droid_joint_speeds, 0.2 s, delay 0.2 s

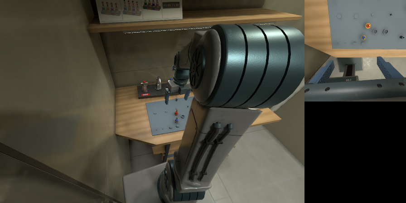R joints 13 1 -8 120 0 58 -21, 399 -130 269, 0 0 -100, 0 -100 0, 102. Torso joints 564. Base. Head -17 46. Camera 0 127 727, 67 -20 -72, -29 -96 0

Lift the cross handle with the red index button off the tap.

[-0.22, 0.57, 0.13, -0.53, 0.03, -0.03, 0.44, 0.35, 0.000, 0.000, 0.000, 0.00, 0.00, 0.00]
